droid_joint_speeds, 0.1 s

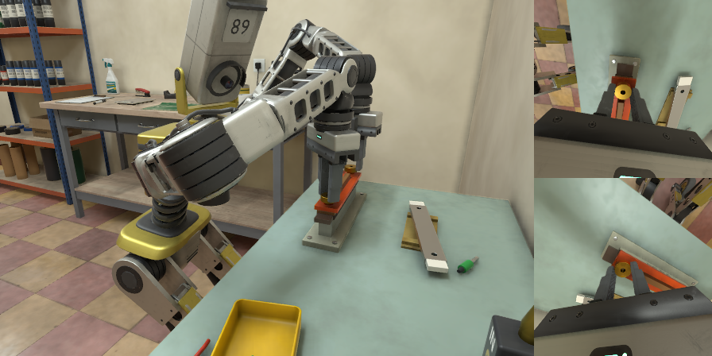R joints 114 44 -84 110 -65 105 -147, 368 -161 948, 0 0 -100, -61 79 0, 27. L joints 148 9 -128 95 -32 73 134, 386 29 947, 0 0 -100, 98 -20 0, 27. Torso joints 225. Base. Camera 466 -777 1197, -32 89 -34, 94 33 -1

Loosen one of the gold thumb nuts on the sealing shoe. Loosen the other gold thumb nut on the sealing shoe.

[0.02, 0.01, -0.05, 0.01, 0.00, -0.04, -0.58, 0.85, 0.06, -0.06, -0.11, 0.01, 0.11, -0.07, 0.43, 1.00, 0.007, 0.000, 0.000, 0.00]
